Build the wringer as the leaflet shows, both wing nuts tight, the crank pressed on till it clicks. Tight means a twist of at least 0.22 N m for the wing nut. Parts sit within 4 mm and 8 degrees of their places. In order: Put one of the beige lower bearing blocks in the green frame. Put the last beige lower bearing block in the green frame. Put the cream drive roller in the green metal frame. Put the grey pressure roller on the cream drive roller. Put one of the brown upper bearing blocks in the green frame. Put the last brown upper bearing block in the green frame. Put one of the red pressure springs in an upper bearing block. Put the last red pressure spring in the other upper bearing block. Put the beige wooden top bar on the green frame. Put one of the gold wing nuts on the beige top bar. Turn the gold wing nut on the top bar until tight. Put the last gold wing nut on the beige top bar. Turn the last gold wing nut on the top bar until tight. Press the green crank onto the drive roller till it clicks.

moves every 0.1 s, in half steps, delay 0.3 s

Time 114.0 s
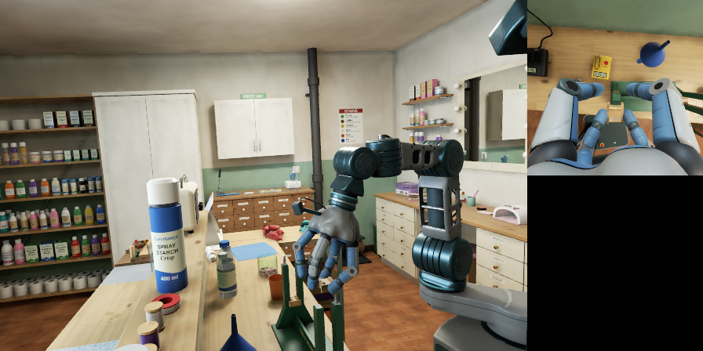C505 R527571407466593491547526585050t500462658i538500657m500531658r469500659e613513447

R500502500
R499506502
R501514503
R501522503
R500528500
R500530500
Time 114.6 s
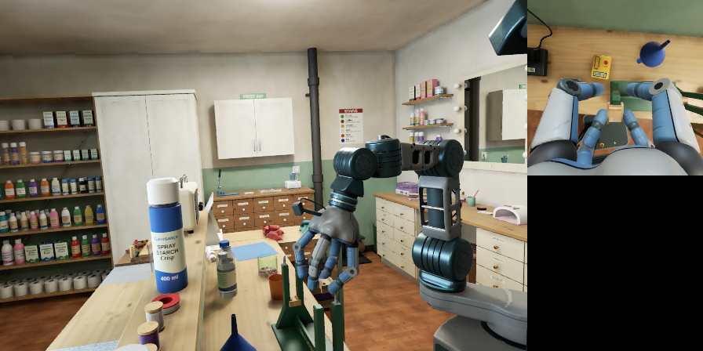C505 R527571407466593491547525585050t500462658i538500657m500531658r469500659e613513447

R502528501
R502524501
R502526501
R500528500
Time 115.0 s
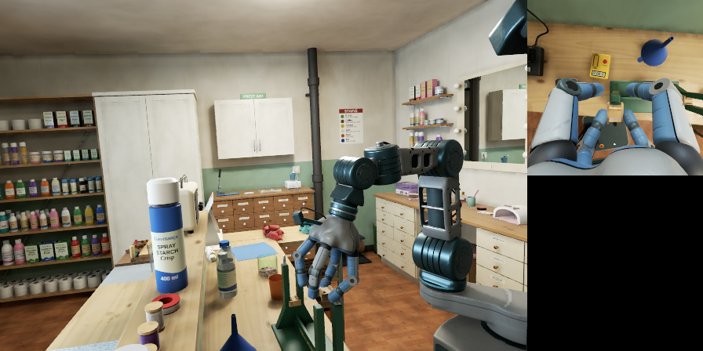C505 R527577407466594491547525585050t500462658i538500657m500531658r469500659e613513447

R502530501497500508500
R504528501495500515500
R508524503494500525500
R509520503491500533500
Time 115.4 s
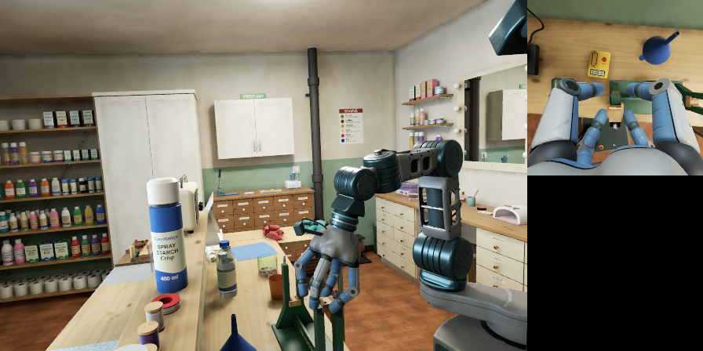C505 R527583407466594491547525585051t500462658i538500657m500531658r469500659e613513447

R511516504491500539500
R511516504491500539500
R510518501491500539500
R508522501490500535500
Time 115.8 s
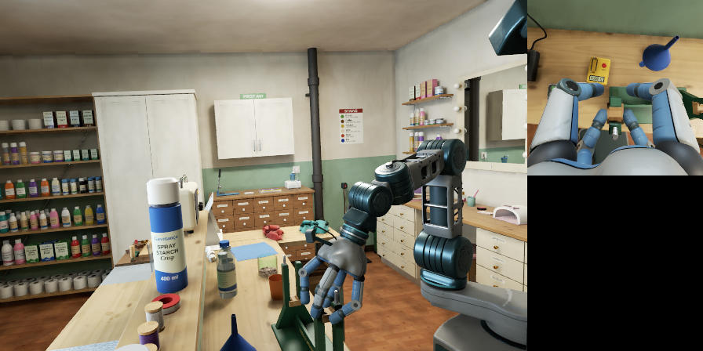C505 R528588408451586487542537583051t500462658i538500657m500531658r469500659e619513452

R508530503493500527500
R506540502496500518500
R503552499
R501558498499500502500e475506460
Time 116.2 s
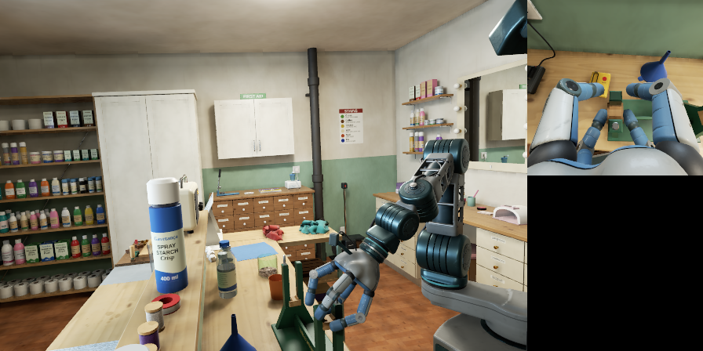C505 R529592408429568482529552580051t500462658i538500657m500531658r469500659e625513458

R500554500e480512464
R506548502e485516470
R501536498e488512479
R500526500e492508487
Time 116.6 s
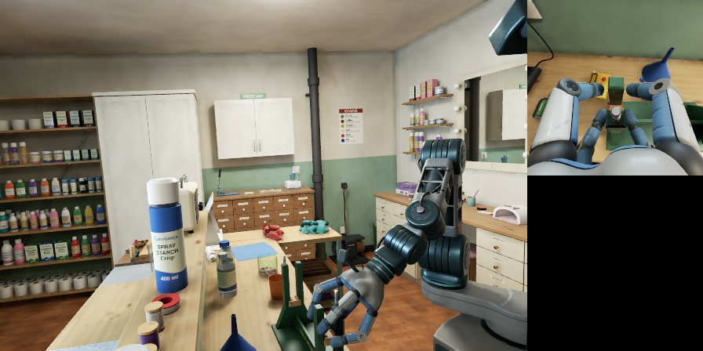C505 R529601408424562481525555579051t500462658i538500657m500531658r469500659e621513453

R504514501e496506492
R500508500e499506497
R500504500
hold
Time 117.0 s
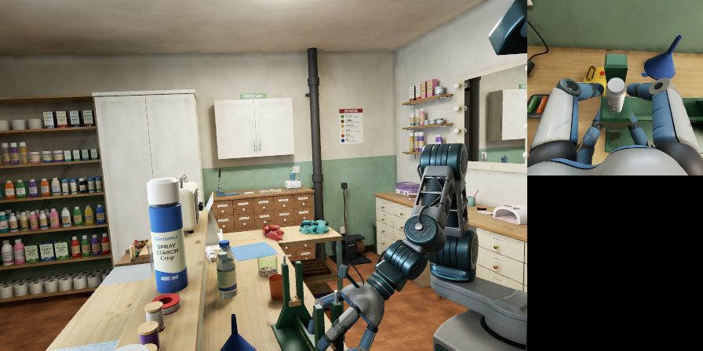C505 R530609408424562481525556579050t500462658i538500657m500531658r469500659e618516448

hold
Rm500504500r496500500
Rm500503499r497500499
Rm500503499r497500499
